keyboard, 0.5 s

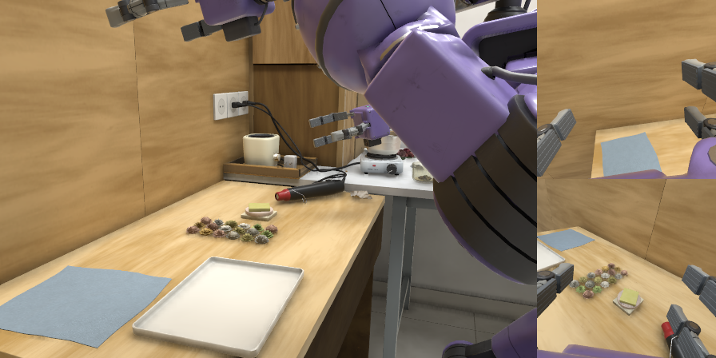R 136 155 1146, -94 22 -27, -26 7 96, 122. L -160 -70 638, -87 22 43, 41 -13 90, 128. Camera 364, 0 23 97, 100 0 0

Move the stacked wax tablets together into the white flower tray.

R> a61 f16 w1 i12 q4 l6 x26
